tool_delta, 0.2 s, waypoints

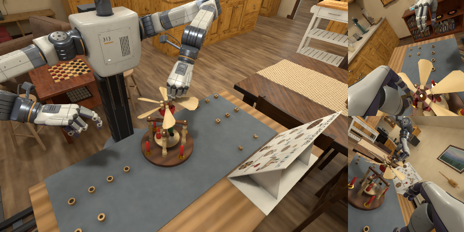R -269 454 427, 40 91 7, 90 -41 16, 70, tips 15 4 124, 24 89 125, 7 89 126, -10 40 66, -21 39 60. L -1 443 585, -12 99 6, 33 -2 94, 1, tips 15 -35 124, 16 -56 125, 6 -45 63, -10 -43 56, -22 -42 51. Base. Camera 746, 1 68 74, 100 -2 0

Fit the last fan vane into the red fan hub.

R500501500500500500501t500499500i500501500m500500500r500500500l500500500 L499500510500500500499t501489496i502512496m500500500r500500500l500500500
